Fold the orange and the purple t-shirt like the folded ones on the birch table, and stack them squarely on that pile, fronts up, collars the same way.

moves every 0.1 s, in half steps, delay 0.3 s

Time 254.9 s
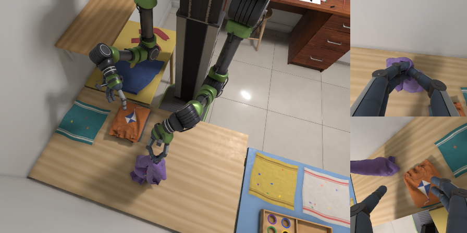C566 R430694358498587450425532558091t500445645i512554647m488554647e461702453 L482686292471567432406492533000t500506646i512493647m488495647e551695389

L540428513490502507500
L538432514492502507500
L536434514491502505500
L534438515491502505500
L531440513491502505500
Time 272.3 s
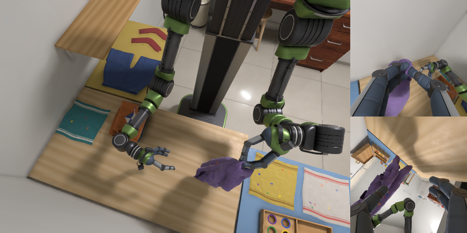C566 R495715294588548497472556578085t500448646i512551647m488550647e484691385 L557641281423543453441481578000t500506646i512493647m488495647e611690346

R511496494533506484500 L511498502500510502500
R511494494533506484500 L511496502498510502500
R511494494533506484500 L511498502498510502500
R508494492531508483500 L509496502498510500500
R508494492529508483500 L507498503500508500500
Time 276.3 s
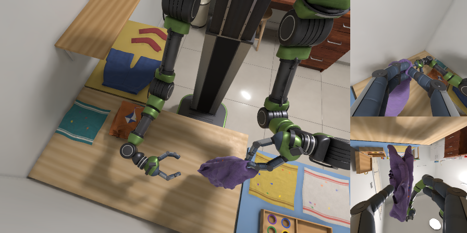C566 R506715288599514507493503600059t500461646i512538647m488537647e485688378 L562641281415542467456480588000t500506646i512493647m488495647e614687340

R540512497503500495500
R540512497
R543512499503500495500
R543510499
R543510499501500496500
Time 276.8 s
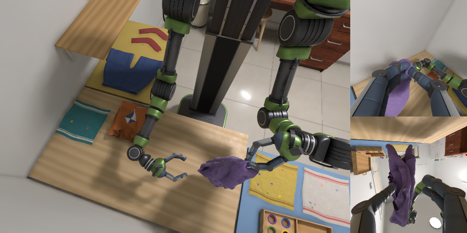C566 R513718287599512507493502600055t500463646i512536647m488536647e488689378 L562641281415542467456480588000t500506646i512493647m488495647e614687340

R543508499501500496500
R543506501
R543504501502500498500
R541504501502500498500
R541502501
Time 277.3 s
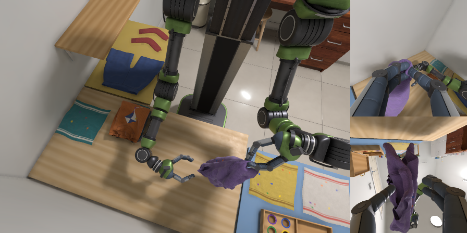C566 R522721286599508507493501600055t500463646i512536647m488536647e491689378 L562641281415542467456480588000t500506646i512493647m488495647e614687340

R540502504
R540502506 L498498502
R536502506
R534500507
R532498505
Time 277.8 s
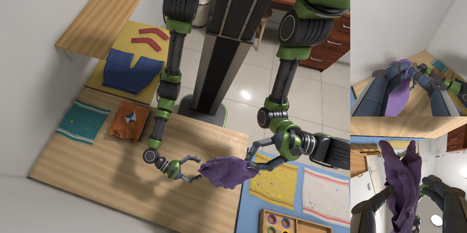C566 R531722286599507508492500600055t500463646i512536647m488536647e495690379 L562641281415542467456480588000t500506646i512493647m488495647e614687340

R530498506
R528500506
R524500505
hold
R507498503
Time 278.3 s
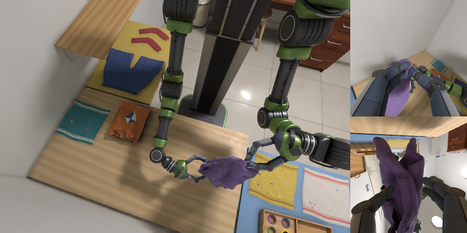C566 R539722286599507508492500600055t500463646i512536647m488536647e498692381 L562641281415542467456480588000t500506646i512493647m488495647e614687340

hold
hold
hold
hold
hold
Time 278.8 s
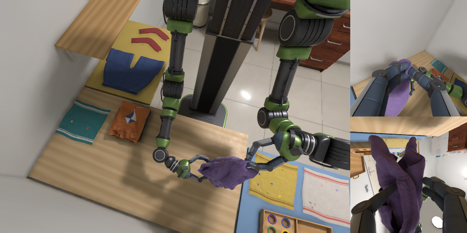C566 R542722287600507507493500600055t500463646i512536647m488536647e499692382 L562641281415542467456480588000t500506646i512493647m488495647e614687340

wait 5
R500498502t500505500i500495500m500495500
R503498503
Rt500505500i500495500m500495500
R505498503t500506500i500494500m500495500
Rt500506500i500494500m500495500
R505498503t500506500i500494500m500495500
Rt500506500i500494500m500495500
Rt500506500i500494500m500495500
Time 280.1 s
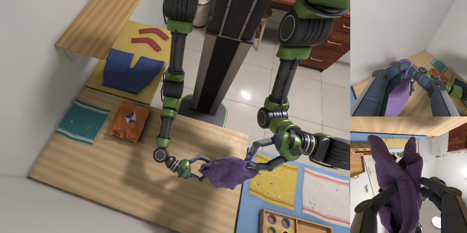C566 R543722287599507507493500600042t500470646i512529647m488530647e499692382 L562641281415542467456480588000t500506646i512493647m488495647e614687340

Rt500506500i500494500m500495500
R498500502t500506500i500494500m500495500
Rt500506500i500494500m500495500
Rt500506500i500494500m500495500
Rt500506500i500494500m500495500
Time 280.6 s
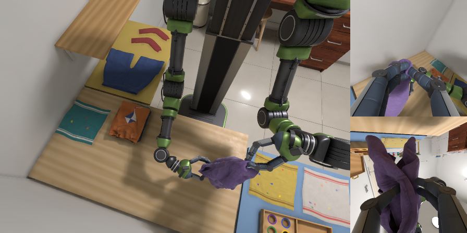C566 R543722287599507507493500600025t500479646i512521647m488523647e499692382 L562641281415542467456480588000t500506646i512493647m488495647e614687340

Rt500506500i500494500m500495500
Rt500506500i500494500m500495500
Rt500506500i500494500m500494500
Rt500506499i500493499m500494499
Rt500507499i500493499m500494499
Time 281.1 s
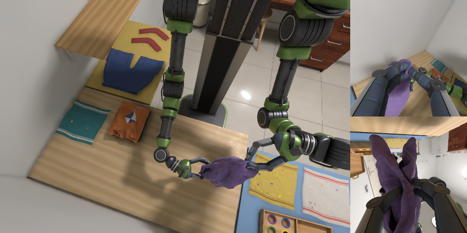C566 R543723287600507507493500600009t500488646i512513647m488516647e499692382 L562641281415542467456480588000t500506646i512493647m488495647e614687340

Rt500505499i500492499m500494500
Rt500503499i500495499
Ri500497498m500493499
Rm500491499
hold
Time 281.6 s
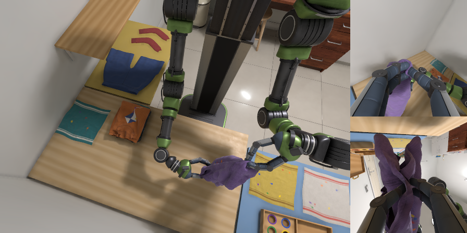C566 R543723287600507507493500600002t500490647i512509649m488511648e499692382 L562641281415542467456480588000t500506646i512493647m488495647e614687340

Rm500491498
Rt500513494i500490496m500491495
Rt500521490i500484493m500485492
Rt500527485i500479490m500480489
hold
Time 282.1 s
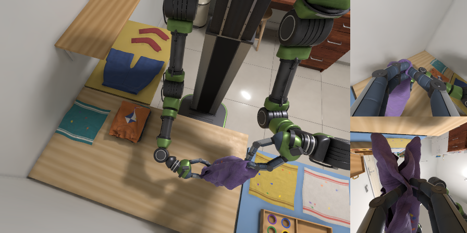C566 R543723287600507507493500600002t500489647i512509648m488507649e499692382 L562641281415542467456480588000t500506646i512493647m488495647e614687340

hold
hold
hold
R500494502 L501494504
R500484502e500486498 L501484504e500486500
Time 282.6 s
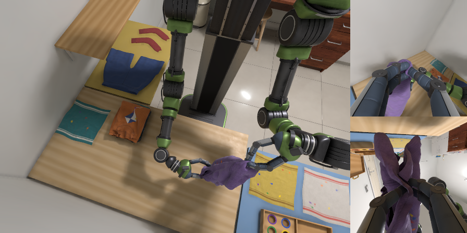C566 R543723287600507507493500600000t500491646i512508647m488507648e499692382 L562641281415542467456480588000t500506646i512493647m488495647e614687340

R500472502e500472498 L500472502e500472500
R498458502e499456496 L498458502e500458500
R498448502e500450498 L499448504e500450498
R498436502e500450502 L499436504e500444492
R498438502e500450502 L499436504e500444492
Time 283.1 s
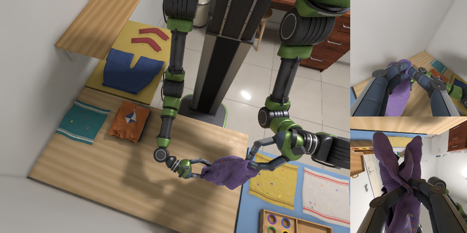C566 R543720287600507507493500600000t500491646i512508647m488507648e499691382 L562638281415542467456480588000t500506646i512493647m488495647e614685340

R500442502e500450500 L498442502e499446494
R500450502e500448498 L498450502e500450500
R501450504e500448498 L500450502e500450500
R499450504e499448496 L500450502e500450502
R499448504e500448498 L501446504e500448500
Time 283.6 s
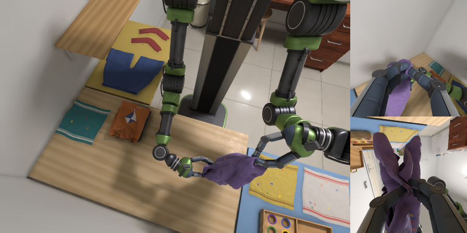C566 R543707287600507507493500600000t500491646i512508647m488507648e499681383 L562626281415542467456480588000t500506646i512493647m488495647e614674339

R498448502e499446496 L499448504e500448500
R500446502e499446496 L499446504e500448500
R500446502e499446496 L498446502e500446498
R500448502e499446496 L498448502e500448500
R498448502e499446496 L498448502e500448500
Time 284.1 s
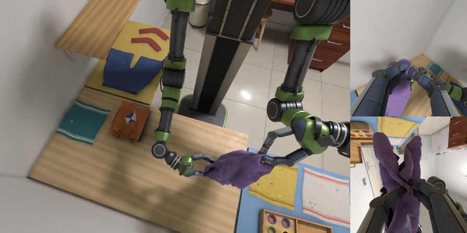C566 R543697287600507507493500600000t500491646i512508647m488507648e499670383 L562615281415542467456480588000t500506646i512493647m488495647e614663339

R498448502e499446496 L499448504e500448500
R498448502e499446496 L501448504e500448500
R499448504e499446496 L501448504e500448500
R501448504e500446498 L501446504e500448500
R500446502e500446498 L499446504e500446498
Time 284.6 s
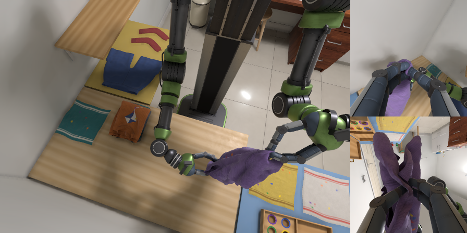C566 R543686287600507507493500600000t500491646i512508647m488507648e499659383 L562604281415542467456480588000t500506646i512493647m488495647e614652339

R500448502e499446496 L499448504e500448500
R498454502e499446494 L498454502e499450504
R498466502e498450492 L498464502e500458508
R498480502e498466492 Le499474506
hold
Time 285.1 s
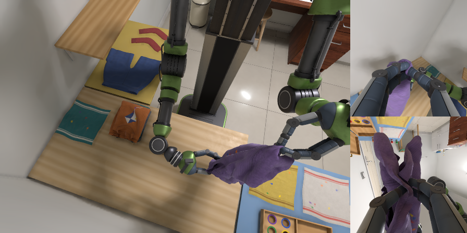C566 R543675287600507507493500600000t500491646i512508647m488507648e499648383 L562594281415542467456480588000t500506646i512493647m488495647e614641339

hold
hold
hold
hold
hold
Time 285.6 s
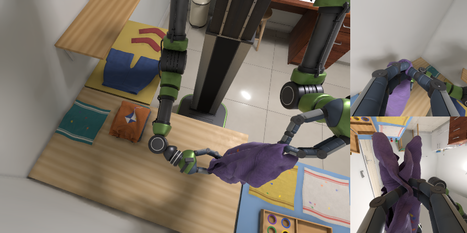C566 R543672287600507507493500600000t500491646i512508647m488507648e499642382 L562591281415542467456480588000t500506646i512493647m488495647e614636341

hold
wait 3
R489494505498502502500 L500500502
R479492509497502503500 L500504502502500500500
R468488511495502505500 L500506502502498500500
R464488512493502504500 L499508504504498499500
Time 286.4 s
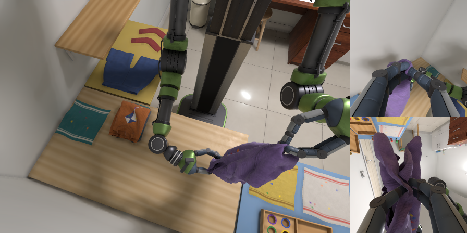C566 R543672287600507507493500600000t500491646i512508647m488507648e499642382 L562590281415542467456480588000t500506646i512493647m488495647e614636340

R459486511493502506500 L499510504
R457484511493502506500 L498510502504498499500
R456482512493504506500 L500512500504498499500
R454480512491504506500 L500512500503498497500
R454478514491504506500 L500514502503498497500
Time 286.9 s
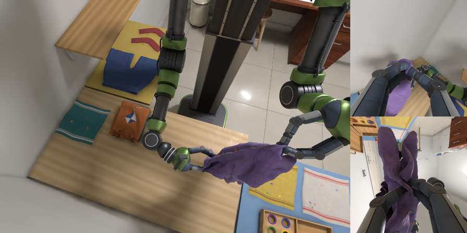C566 R536670288599511505494504600000t500491646i512507647m488507648e498643385 L562592281416543467455479587000t500506646i512493647m488495647e614637341

R452474515490502508500 L500516502503498497500
R452472515490502508500 L500516502506496499500
R452470513490504508500 L500516500506496499500
R452470513490504508500 L500516500506496499500
R452468513490504508500 L500518500505498497500
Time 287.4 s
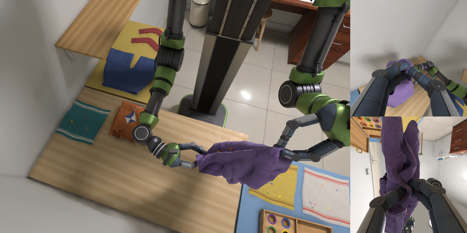C566 R526666290599516502497510599000t500491646i512507647m488507648e496644389 L562596281417545467453477585000t500506646i512493647m488495647e614638343

R454466512490504508500 L502518502505498497500
R456464512490504508500 L502518502505498497500
R458464513490504508500 L502518502505496497500
R462462512490504508500 L500518500
R464460512488504509500 L500518500506496499500
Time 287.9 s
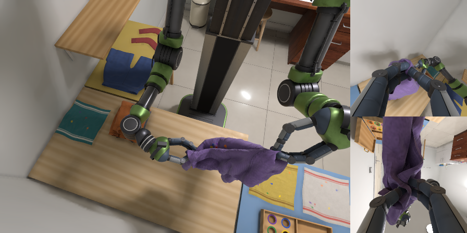C566 R516660292597522497499517598000t500492646i512507647m488507648e493645391 L562600280418548467451474583000t500506646i512493647m488495647e614639345

R466458512486504511500 L500518500506496499500
R468456511484504512500 L502518502506496499500
R470454511483502514500 L502518502505496497500
R472452510483502514500 L502518500
R472450510483504514500 L500518500505498497500
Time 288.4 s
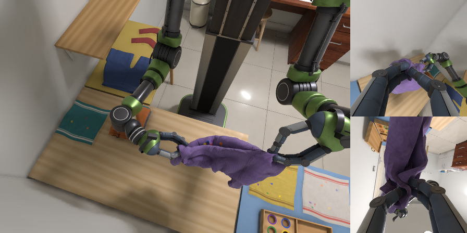C566 R508652294595529492500526597000t500492646i512507647m488507648e492646394 L562604279420550467448471581000t500506646i512493647m488495647e613640347

R474450510485504514500 L500518500506498499500
R475448509485504514500 L500518502506498499500
R477448509485502514500 L502516502504496499500
R477448509484502512500 L502516500503496497500
R481448508486502511500 L502514500503496497500
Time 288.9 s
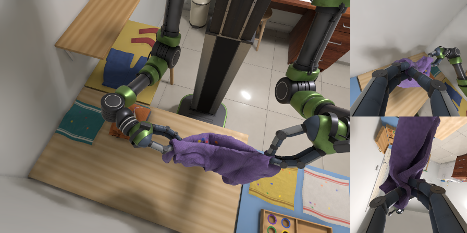C566 R501642296592538486499537593000t500492646i512507647m488507648e491646395 L562609279422553468446469578000t500506646i512493647m488495647e613641348

R483450508486504511500 L500514500505498497500
R485450507486504511500 L500514502
R487452507488502509500 L500514502504498499500
R489454506488502509500 L502512502504498499500
R491458506490502508500 L502510502
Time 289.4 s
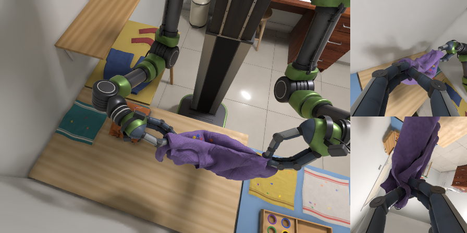C566 R497631297587544479497547588000t500492646i512507647m488507648e489645394 L563612278423555468444467576000t500506646i512493647m488495647e613642350

R493462506490502508500 L502508502504498499500
R495466505492502508500 L500508502
R497476503
L500502502
hold
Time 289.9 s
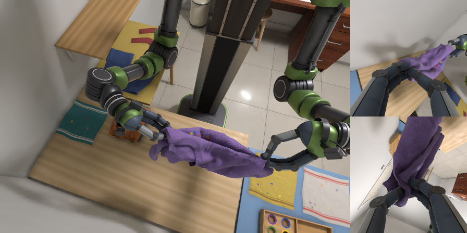C566 R495623297584548474495554584000t500492646i512507647m488507648e487644393 L563615278424557468443465574000t500506646i512493647m488495647e613642351

hold
hold
hold
hold
hold
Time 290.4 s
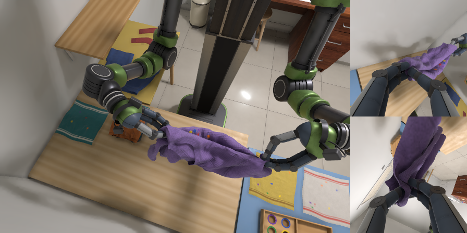C566 R494621297583549473495555583000t500492646i512507647m488507648e487644392 L563616278424557468443465574000t500506646i512493647m488495647e613642352

Lt500484491i500512494m500512494
Lt500511501i500487501m500486501
Lt500540502i500467502m500463502
Lt500547501i500460501m500458501
Li500468499m500467499
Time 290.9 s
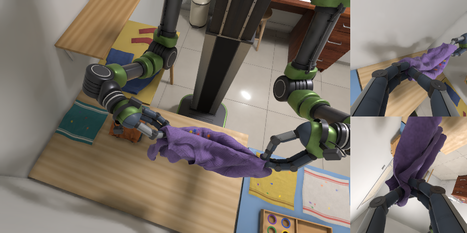C566 R494621297583549473495555583000t500492646i512507647m488507648e487644392 L563616278424557468443465574000t500506646i512493647m488495647e613642352

Lt500519497i500478497m500478497
R501498504 Lt500508498
Lm500494499
hold
hold
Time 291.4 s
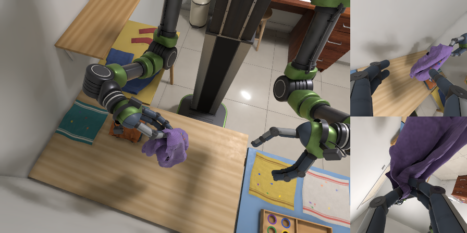C566 R494621297583549473495555583000t500492646i512507647m488507648e487644392 L563616278424557468443465574086t500553646i512450647m488450648e613642352

hold
hold
hold
hold
hold
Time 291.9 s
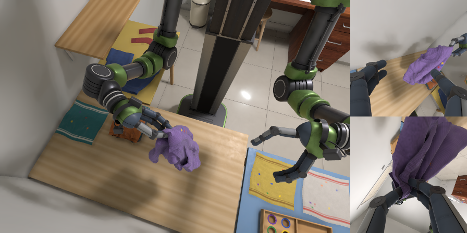C566 R494621297583549473495555583000t500492646i512507647m488507648e487644392 L563616278424557468443465574092t500555645i512446646m488446647e613642352

hold
hold
hold
hold
L512494508
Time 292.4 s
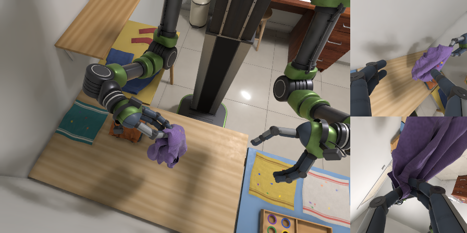C566 R494621297583549473495555583000t500492646i512507647m488507648e487644392 L563616278424557468443465574092t500555645i512446646m488446647e613642352

L523488511
L534482517
L539482518
L532486517498500500500
L524492515494500501500
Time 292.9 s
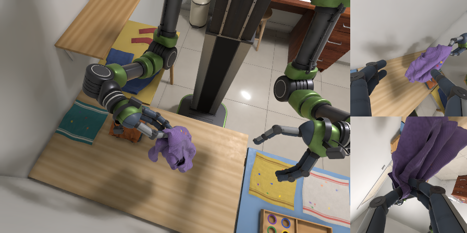C566 R494621297583549473495555583000t500492646i512507647m488507648e487644392 L565615279424557468443465574092t500555645i512446646m488446647e614642352

L513498513491502504500
L509502512485504505500
L505510511483504508500
L505516511481504508500
L503522512479504509500
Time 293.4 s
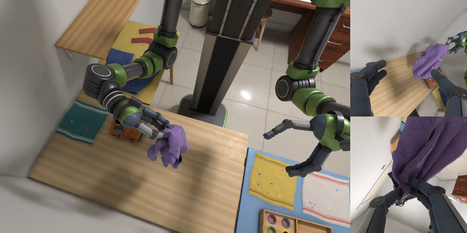C566 R494621297583549473495555583000t500492646i512507647m488507648e487644392 L570613282423555466444467576092t500555645i512446646m488446647e616643353

L503526512479504509500
L503534512480504511500
L500540510480504511500
L500548510478504511500
L498554511477504509500
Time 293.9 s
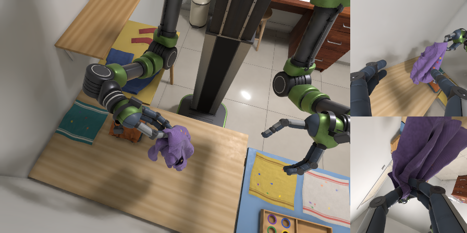C566 R494621297583549473495555583000t500492646i512507647m488507648e487644392 L571617283419545462448475581092t500555645i512446646m488446647e616646360

L496562511479504509500
L494568511479504509500
L492572510479504509500
L492578510479504509500
L490582510481504508500
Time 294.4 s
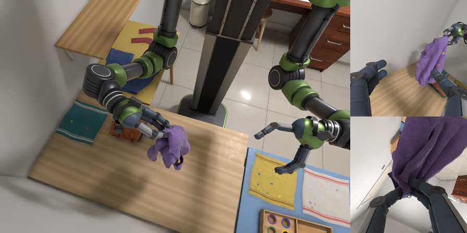C566 R494621297583549473495555583000t500492646i512507647m488507648e487644392 L570628285415532458452484586092t500555645i512446646m488446647e615649370

L490584508481502508500
L488586509483502508500
L488586509483502508500
L488584511485504507500
L488580509485504505500
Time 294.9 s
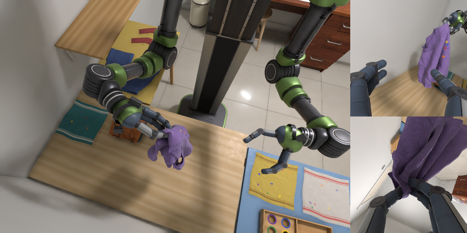C566 R494621297583549473495555583000t500492646i512507647m488507648e487644392 L568644286412520457455494589092t500555645i512446646m488446647e613650378

L488576509487502505500
L488568509489502505500
L492546508
hold
hold
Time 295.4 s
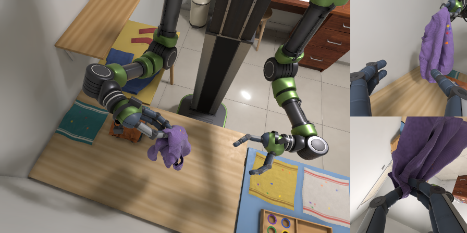C566 R494621297583549473495555583000t500492646i512507647m488507648e487644392 L565662288410510457457502590092t500555645i512446646m488446647e613651382

hold
hold
hold
hold
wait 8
R501498504500498500500 L499508496512498497500t500495500i500505500m500504500
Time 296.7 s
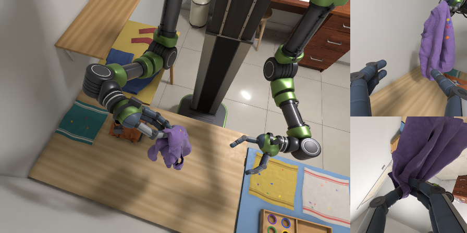C566 R494621297583549473495555583000t500492646i512507647m488507648e487644392 L564666288410509457457503590092t500555645i512446646m488446647e613651382

R501498506500496500500 L500518490523494495500
R501498506500494500500 L499526486533492493500t500495500i500505500
R499498506500494500500 L499528486535492492500t500499500i500501500m500500499
R500498508500492500500 L499528488537492492500t500494500i500505500m500504500
R500498510500492500500 L499528488537492492500t500498500i500501500m500503500
R502498510498492500500 L498530492539492493500t500495500i500504500m500504500
R502498510498492500500 L498530492539492493500t500501500i500499500m500501500
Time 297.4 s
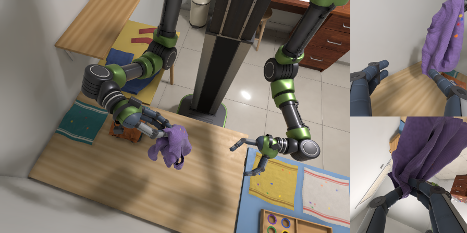C566 R494621298584549475493555583000t500492646i512507647m488507648e486644391 L564670286412519456454490588083t500550645i512451646m488450647e613651380

R502498510500490500500 L499528494541492493500
R500498510500490500500 L499528496541490493500
R500498510500490498500 L500526498541490493500
R500498510500490500500 L500526498541490493500
R502498510500488500500 L498524500541492493500
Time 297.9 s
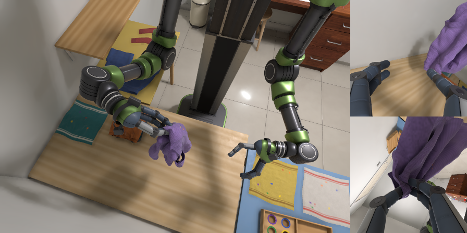C566 R494621300585549480487555582000t500492646i512507647m488507648e485643390 L564677284416536459448468579078t500548645i512453646m488453647e613650378

R503496512500488500500 L498524502541492493500
R503498512500488500500 L499524504542492495500
R501498512500488500500 L499522504544492494500
R501498512500488500500 L497520507544492494500
R503498512498488500500 L496518509544492494500
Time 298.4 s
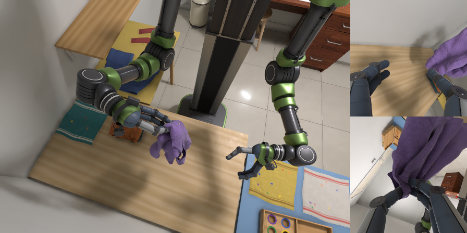C566 R495620301586549487481555581000t500492646i512507647m488507648e484642388 L564683283421552468441449562079t500548645i512452646m488453647e613650376

R503498512500488500500 L496518509544490494500
R503498512500486500500 L496516511544490496500
R503498512500486500500 L496514511546490496500
R503498512500486500500 L494510511546492496500
R503498512500488500500 L494508511544492496500
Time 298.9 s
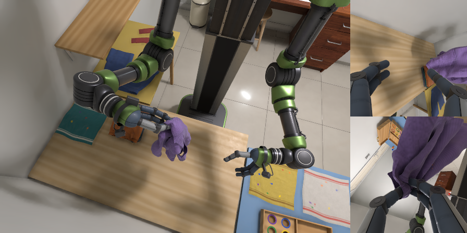C566 R495620303587549495474555579000t500492646i512507647m488507648e483641386 L563688285425563482436434539079t500548645i512452646m488453647e612649373

R501496512500488500500 L493506514545492498500
R501498514500486500500 L493504514545490498500
R501498514500486500500 L493502514547490498500
R503498514500486500500 L491500514545492498500
R503496512498488500500 L491498514545492498500
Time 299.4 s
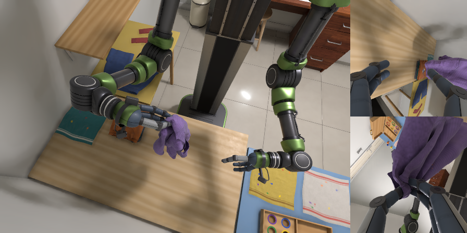C566 R495620306587549503466555576000t500492646i512507647m488507648e482639384 L562691287427568499432427511079t500548645i512452646m488453647e612649370

R503498512498488500500 L490496512545492498500
R503498512500486500500 L490494512545492498500
R503498512500486500500 L488492513545492500500
R503498512500486500500 L488490513545492500500
R503498512500488500500 L488488511545490500500
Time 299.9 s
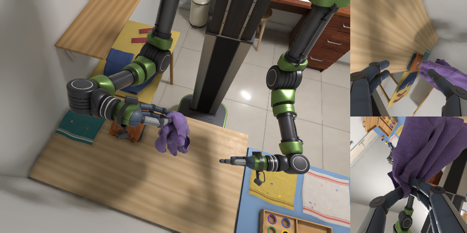C566 R495620308586549511459555573000t500492646i512507647m488507648e481638382 L560692290427566518431430482079t500548645i512452646m488453647e612648368

R503498512500488500500 L488486509545490500500
R503496512500488500500 L488484509543492501500
R503496512500488500500 L487482507543492501500
R503498512500488500500 L487480505543492501500
R501498512500490500500 L486480503544492503500
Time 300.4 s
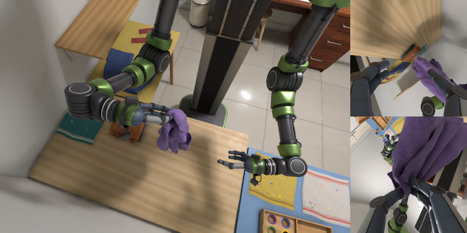C566 R495620310585549520452555568000t500492646i512507647m488507648e480637380 L557690292426557534433440455079t500548645i512452646m488453647e611648366

R500498510500490500500 L486480503544492503500
R500498510500490500500 L486478501542492503500
R502498510500490500500 L485478499542492503500
R502498510500490500500 L485476499540492504500
R502498510500490500500 L487476497540492504500
